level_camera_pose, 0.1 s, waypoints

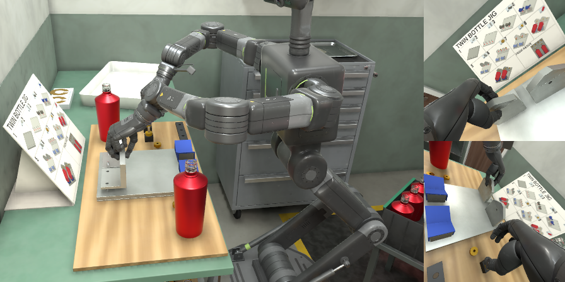R -169 628 1386, 0 100 -1, -63 0 -78, 40, tips 15 19 124, 24 74 125, 6 74 125, -10 40 66, -21 39 59. L -238 630 1102, -6 100 1, 98 6 19, 10, tips 15 -33 124, 24 -58 126, 5 -58 125, -10 -43 56, -22 -42 51. Base. Camera 762, 2 46 89, 100 -5 0
R458657596500600499437500422040t500500500i500500500m500500500r500500500l500500500 L441658526494600501598506519010t500500500i500500500m500500500r500500500l500500500 B500500500

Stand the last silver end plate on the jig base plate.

R458657597499600499437499423040m500501499 L441659526493600501598506519000t502472488i497516493m500514493l501501500
